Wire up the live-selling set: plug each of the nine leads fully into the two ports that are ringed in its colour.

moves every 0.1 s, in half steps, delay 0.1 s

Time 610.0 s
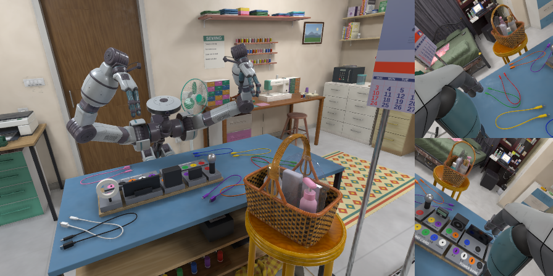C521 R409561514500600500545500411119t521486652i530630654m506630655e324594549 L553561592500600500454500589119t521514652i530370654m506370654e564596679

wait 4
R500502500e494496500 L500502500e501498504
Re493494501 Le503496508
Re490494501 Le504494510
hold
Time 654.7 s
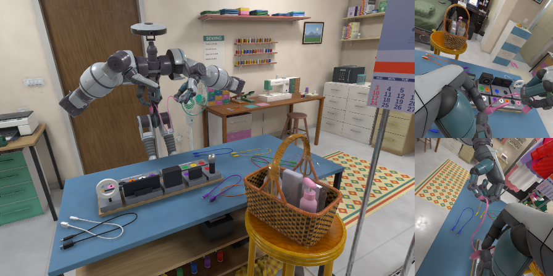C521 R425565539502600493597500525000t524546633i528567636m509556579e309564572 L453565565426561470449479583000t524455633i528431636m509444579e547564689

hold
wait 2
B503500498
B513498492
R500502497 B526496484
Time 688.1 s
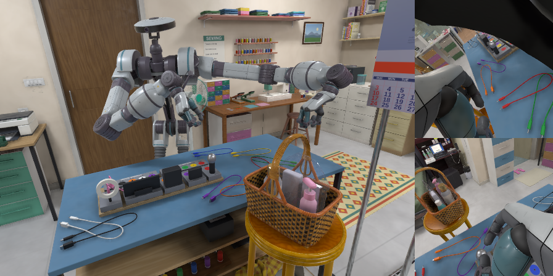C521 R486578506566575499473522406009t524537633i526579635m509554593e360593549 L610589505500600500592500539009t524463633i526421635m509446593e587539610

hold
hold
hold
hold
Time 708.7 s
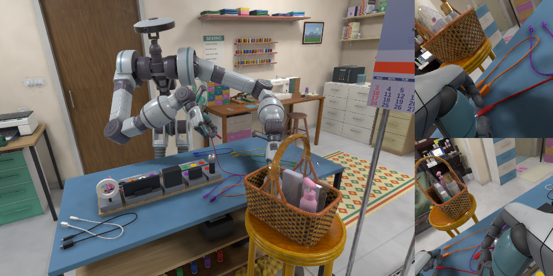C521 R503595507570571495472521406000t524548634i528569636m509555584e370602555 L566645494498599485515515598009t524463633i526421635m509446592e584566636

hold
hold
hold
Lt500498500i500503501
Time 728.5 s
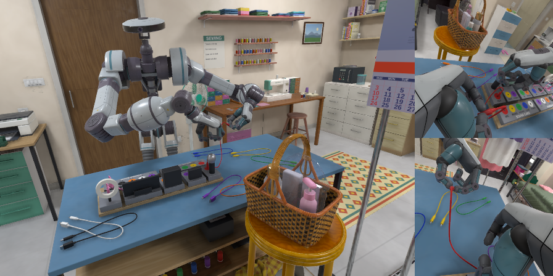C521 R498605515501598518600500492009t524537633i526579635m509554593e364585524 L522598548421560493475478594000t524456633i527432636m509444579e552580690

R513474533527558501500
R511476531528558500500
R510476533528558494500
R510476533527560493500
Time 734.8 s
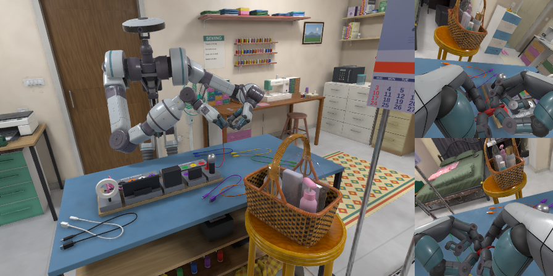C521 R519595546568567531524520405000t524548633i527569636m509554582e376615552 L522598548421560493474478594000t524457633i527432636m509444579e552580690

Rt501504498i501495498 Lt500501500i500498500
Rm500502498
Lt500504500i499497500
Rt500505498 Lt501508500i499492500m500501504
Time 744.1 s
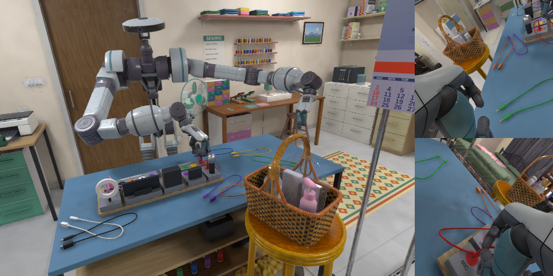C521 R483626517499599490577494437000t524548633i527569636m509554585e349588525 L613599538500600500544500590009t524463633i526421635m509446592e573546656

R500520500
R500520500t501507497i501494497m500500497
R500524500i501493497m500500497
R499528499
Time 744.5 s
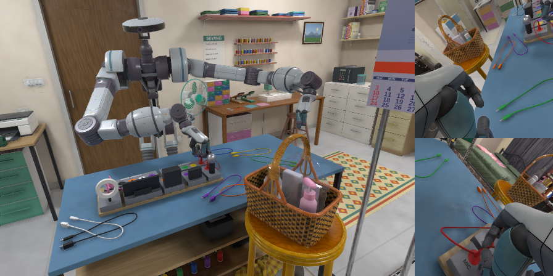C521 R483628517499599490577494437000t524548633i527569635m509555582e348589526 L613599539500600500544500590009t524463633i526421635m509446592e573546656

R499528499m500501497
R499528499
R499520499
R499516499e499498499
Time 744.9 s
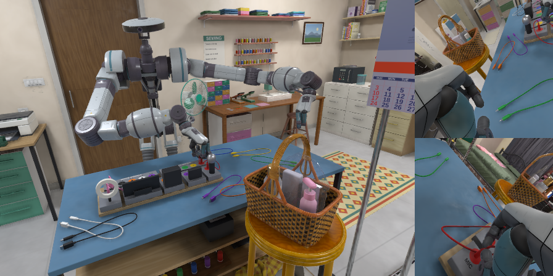C521 R483630517500599490577494437000t523548632i527569634m509556579e348590526 L613599539500600500544500590009t524463633i526421635m509446592e573546656

R499510499
R500504500
R500498500
hold
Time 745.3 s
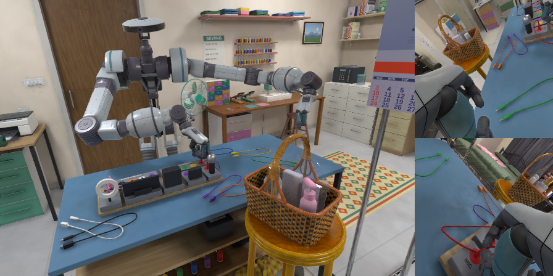C521 R483629517499599490577494437000t523548633i527569635m509556579e348589526 L613599538500600500544500590009t524463633i526421635m509446592e573546656

hold
R500500500t501505498i501496498
Rt501504499i500497499m500500501
Rm500499502
Rm500499503
R500498500
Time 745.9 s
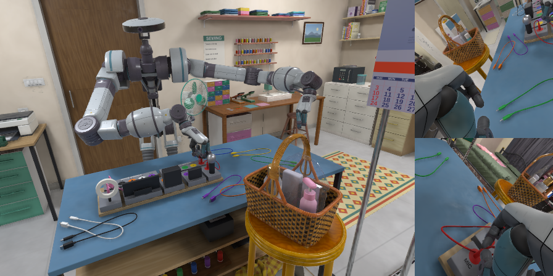C521 R483629517499599490577494437000t523548634i527569636m509555580e348589526 L613599538500600500544500590009t524463633i526421635m509446592e573546656

hold
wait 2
Rt501502498i500498498m500500502
Rt501497499i500503499m500499506
Rt501491500i499508500m500499509
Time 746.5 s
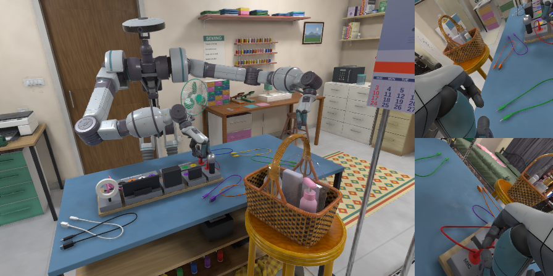C521 R483629517499599490577494437000t523548634i527569636m509555582e348589526 L613599538500600500544500590009t524463633i526421635m509446592e573546656

R500498500t501490501i499509500m499500509
Rt500492500
hold
Rt500499499m500500501
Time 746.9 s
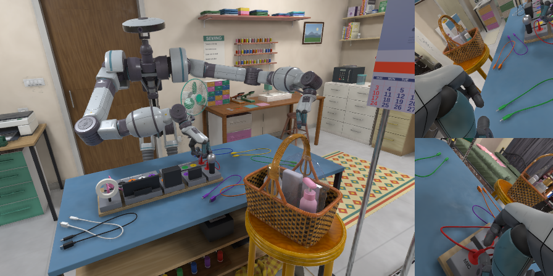C521 R483628517499599490577494437007t524538634i526578635m508554592e348589526 L613599538500600500544500590009t524463633i526421635m509446592e573546656

hold
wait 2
R500492500 L500504500
R500476500 L499512499499500501500
R503450497 L497522494497500503500
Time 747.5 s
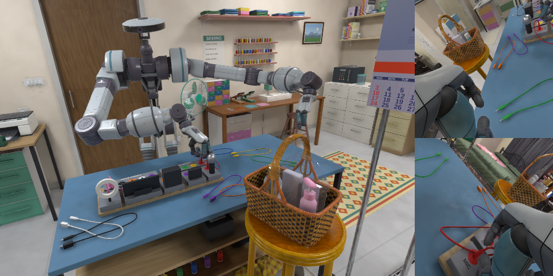C521 R483627517499599490577494437009t524537633i526579635m508554593e348589525 L613600538500600500544500590009t524463633i526421635m509446592e573546656

R510426496e517462477 L497534492494500503500
R518412490507506499500 L496544487493500501500
R530414482517520494500 L493552487494500503500
R535426476527534490500 L494556486493500504500
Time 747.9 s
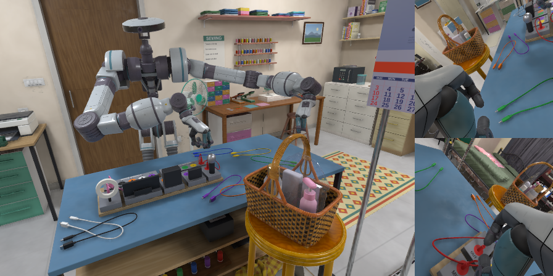C521 R485612516499600492575495434009t524537633i526579635m508554593e352583522 L612607536498600496544504589009t524463633i526421635m509446592e572551656

R540434475533542485500 L496556484492498503500
R538440473533546479500e547508507 L494556486492498503500
R537444475533548476500 L493554487492500503500
R537442475530548473500 L493554487493500504500
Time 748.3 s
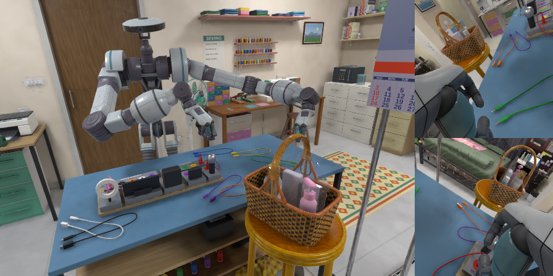C521 R494599512513598514553505415009t524537633i526579635m508554593e362583522 L611618533495599491544510589009t524463633i526421635m509446592e570560654

R537446477527548470500 L493556487493500504500e487538487
R537448477524548468500 L494556489494500503500
R537448480521548468500 L496556490
R533450482518544468500 L497552492
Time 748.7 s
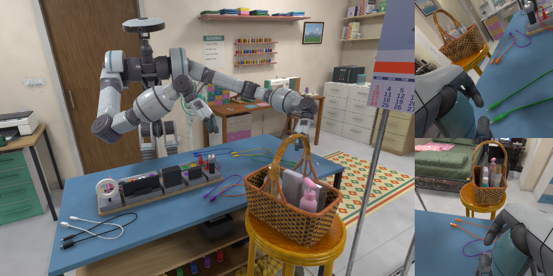C521 R502588507540589524524515404009t524537633i526579635m508554593e370588526 L610629531493599486544515589009t524463633i526421635m509446592e567569651

R530456485513538470500 L497546494
R523468489509530475500e521518518 L499534499
R517476494506522483500 L500524500
R508488497501512490500 L500514500
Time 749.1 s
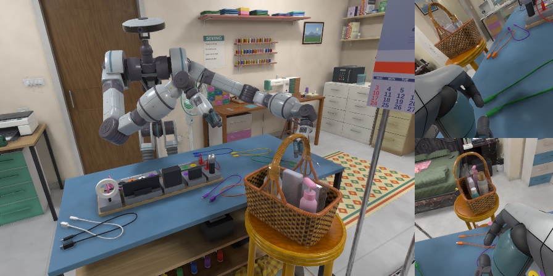C521 R509579504561577519503522402009t524537633i526579635m508554593e376593531 L610638530493599486543516589009t524463633i526421635m509446592e565574648

R504496499
hold
R500498500500500500500
hold
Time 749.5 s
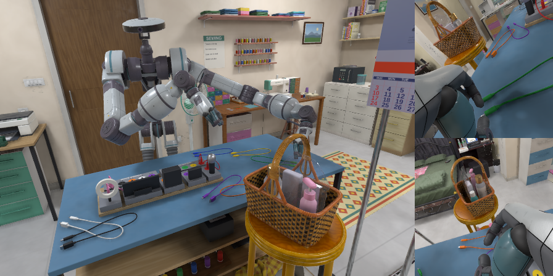C521 R510577504564575517501522402009t524537633i526579635m508554593e377593532 L610639530493599486543515589009t524463633i526421635m509446592e564575648

hold
L497502497
L494504494
L493506493
L493504493
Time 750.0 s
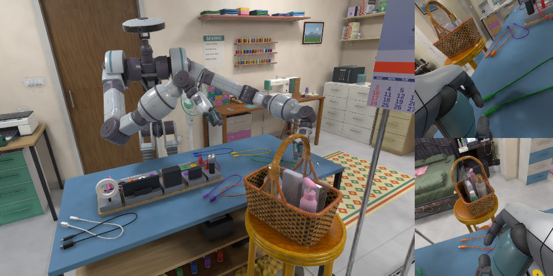C521 R510577504564575517501522402009t524537633i526579635m508554593e377593532 L609640529493599486543515589009t524463633i526421635m509446592e564575648

L493506493
L493506493
L494508494
L496508496
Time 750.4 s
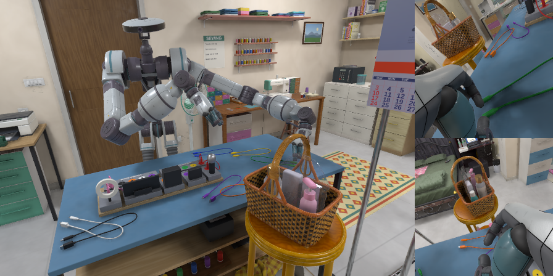C521 R510577504564575517501522402009t524537633i526579635m508554593e377593532 L608641527493599486543515589009t524463633i526421635m509446592e564577647

L497510497
L497510497
L499510499
L500512500
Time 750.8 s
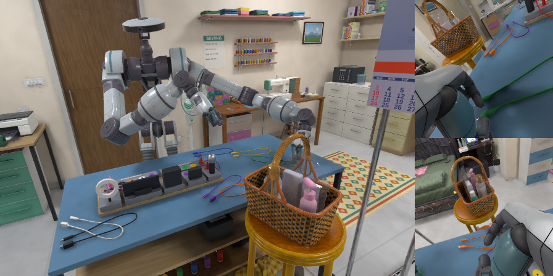C521 R510577504564575517501522402009t524537633i526579635m508554593e377593532 L607643527493599486543515589009t524463633i526421635m509446592e563578646

L501512501499498499500
L500512500
L500510500
L500510500
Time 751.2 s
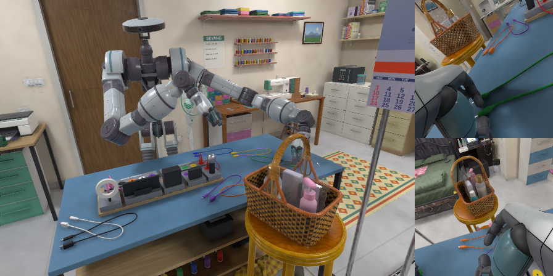C521 R510577504564575517501522402009t524537633i526579635m508554593e377593532 L607645527494599486543516589009t524463633i526421635m509446592e562579646

hold
L500500500
hold
hold
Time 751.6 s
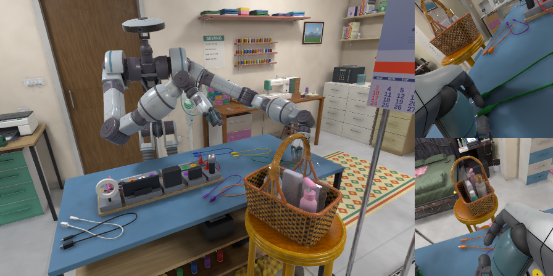C521 R510578504564575517501522402009t524537633i526579635m508554593e377593532 L607645527494599486543515589009t524462633i526421635m509446592e562579646

hold
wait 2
Lt500498500i500503500
Lt500496500i501504500
Li501504500
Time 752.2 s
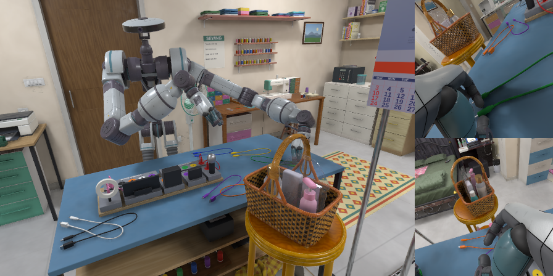C521 R510577504564575517501522402009t524537633i526579635m508554593e377593532 L607645527494599486543516589007t524462633i526422635m509446592e562579646

Lt500497500i501504500
Lt500497500i500504500
Li500504500
Lt500497500i500504500
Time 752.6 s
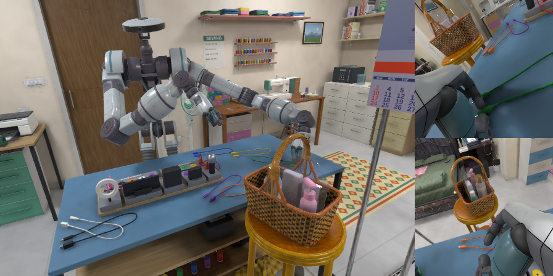C521 R510577504564575517501522402009t524537633i526579635m508554593e377593532 L607645527494599486543516589000t524457633i527428635m509446592e562579646

Lt500497500i501504500
Lt500496500i500499500
Lt500500499i500501500
L500502500t500499499i500503499m500500498
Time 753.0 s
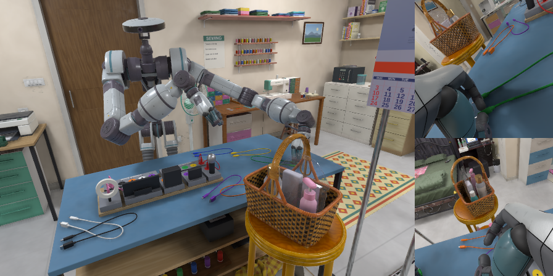C521 R510577504564575517501522402009t524537633i526579635m508554593e377593532 L607645527494599486543516589000t524455633i527429635m509446592e562579646

Li500504498m500501496
L500504500t501497499i501504498
L500504500m500500496
L500504500m500500496
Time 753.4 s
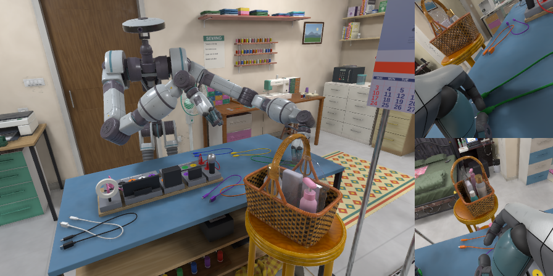C521 R510577504564575517501522402009t524537633i526579635m508554593e377593532 L607645527494599486543516589000t524455633i527430635m509447589e562579646

Lt500497499m500500496
Lm500500496
hold
Lm500499497
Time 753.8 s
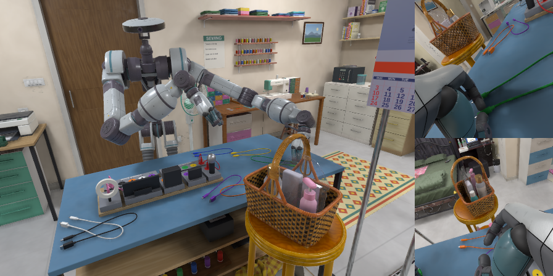C521 R510577504564575517501522402009t524537633i526579635m508554593e377593532 L607645527494599486543516589000t524455633i528430635m509446583e562579646

hold
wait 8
R503502500 L500484500m500499499
R506506500 L496464499t501495498i501506498
R508508503 L472440491501500501500i501506497m500499498
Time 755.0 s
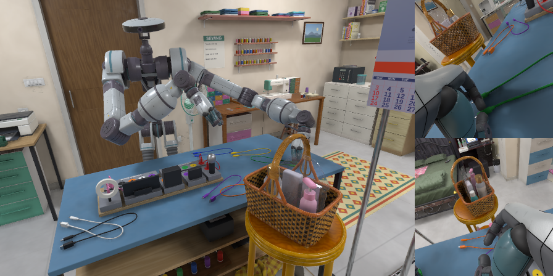C521 R510578504564575517501522402009t524537633i526579635m508554593e377593532 L607645527494599486543516589000t524455633i528430635m509445581e562579646

R510512504 L441432486506496506500t501494498
R513514504 L411430479517490517500i501506497
R514516506 L397434473527482527500e518458496
R516518504 L388438467530478533500e516464482
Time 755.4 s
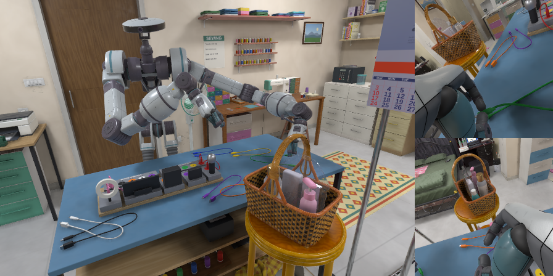C521 R512580505564575518501522402009t524537633i526579635m508554593e378594533 L597632525490599491539513591000t524455633i528431635m509444579e565572651

R517520503 L388442467531478534500
R517518503e503498500 L388442470528478537500
R517518506e499492493 L387442471527478538500
R516516504e496488487 L387442471525478540500
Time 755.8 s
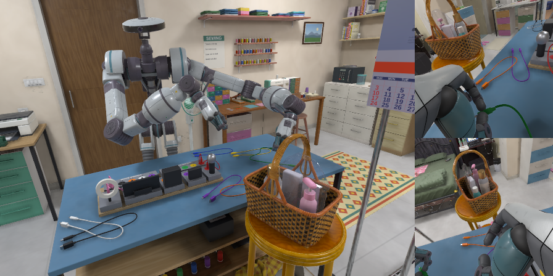C521 R515583506564575518501522402009t524537633i526579635m508554593e380595534 L573620519468594508523500597000t525455633i528431636m509444579e568567647

R516516504e497488489 L387442471524478541500
R516518501e501494496 L388446473523478542500
R516516504e504498501 L390446474520478542500
R516514504e504496499 L401452477515480538500
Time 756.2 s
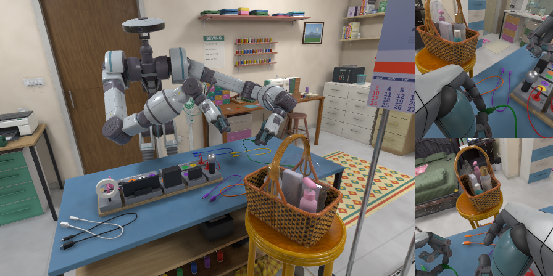C521 R519587506564575517501522402009t524537633i526579635m508554593e380592532 L549608514442580516509487599000t525455633i528431636m509444579e567568642

R513512504e500490492 L417460481513482533500
R508510503e494484486 L442472487507486524500
R504504501e492482486 L462482493504492516500
Re494488492 L482492496503496508500
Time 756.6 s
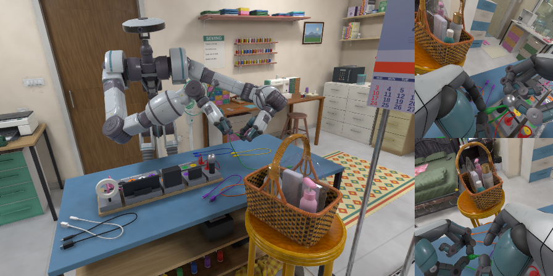C521 R521589507564575517501522402009t524537633i526579635m508554593e380591531 L531599510424563514501479598000t525455633i528431636m509444579e566571641

R500502500
L500500500
L501500501499500501500
hold
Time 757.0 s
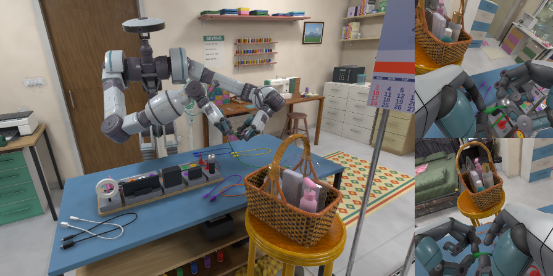C521 R521590507564575517501522402009t524537633i526579635m508554593e379589530 L528598509421560514500478597000t525455633i528431636m509444579e566571641

hold
hold
hold
hold
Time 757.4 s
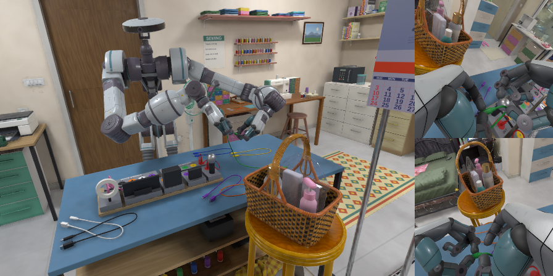C521 R521590507564575517501522402009t524537633i526579635m508554593e379589530 L529598509421560513500478598000t525455633i528431636m509444579e566572641

hold
hold
hold
R501504501500502494500
